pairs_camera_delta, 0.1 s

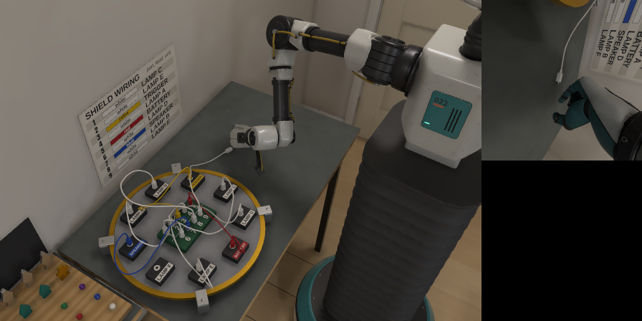R 26 -69 1581, 30 -8 95, -95 -1 30, 13, tips 15 27 124, 15 66 126, 6 44 75, -10 40 66, -22 39 59. Base. Camera 1142, 0 -69 -72

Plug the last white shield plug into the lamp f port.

position x=-17 y=-13 z=+17 rotation rx=+0.0 ry=+2.2 rz=+10.6 grip=-1 thumb thumb_x=+0 thumb_y=+0 thumb_z=+0 index index_x=+0 index_y=+0 index_z=+0 middle middle_x=+0 middle_y=+0 middle_z=+0 ring ring_x=+0 ring_y=+0 ring_z=+0 little little_x=+0 little_y=+0 little_z=-1 | base forward=+0 left=+0 turn_left=+0.0
